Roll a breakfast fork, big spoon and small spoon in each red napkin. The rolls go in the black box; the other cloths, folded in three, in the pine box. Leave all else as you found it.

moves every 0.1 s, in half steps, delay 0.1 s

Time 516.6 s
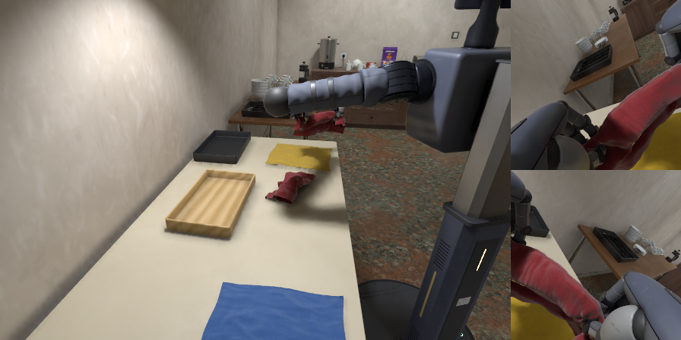C527 R593602603482597515455478586000t524541623i519555627m504541622r487547621l472549609e694562572 L555602588504597523519522404000t518453620i521435627m502451626r487433621l472431609e517554482

R498498497
B501500501
B503500500
B505500500
B506500500
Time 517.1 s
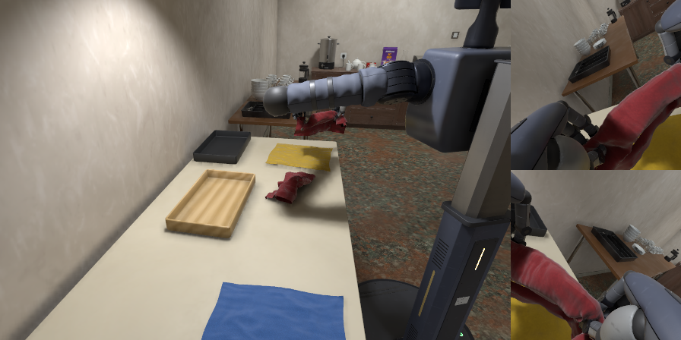C527 R594602603482597515455478586000t524541623i519555627m504541622r487547621l472549609e696562572 L555602589505597524519522404000t518453620i521435627m502451626r487433621l472431609e517554484

B508500500
L500498500 B509500500
B509500500
B509500500
B510500500
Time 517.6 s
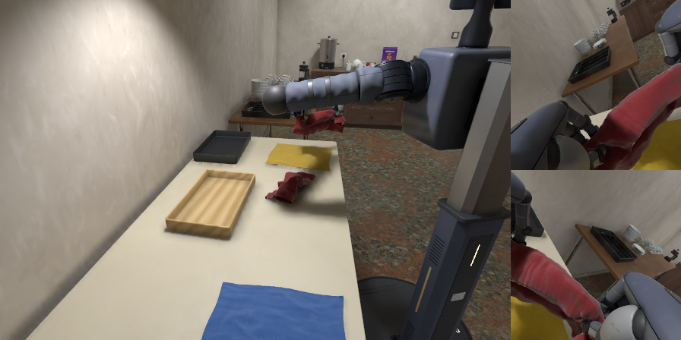C527 R593602608482597515455478586000t524541623i519555627m504541622r487547621l472549609e695562576 L554602593505597523519522404000t518453620i521435627m502451626r487433621l472431609e516554488

B511500500
B511500500
B511500500
B510500500
B509500500
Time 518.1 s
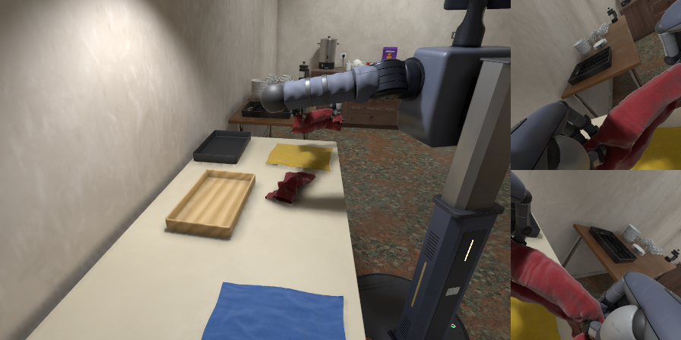C527 R592602613482597515455478586000t524541623i519555627m504541622r487547621l472549609e694562581 L553602599505597524519522404000t518453620i521435627m502451626r487433621l472431609e515554493

B508500500
B508500500
B507500500
B505500500
B503500500
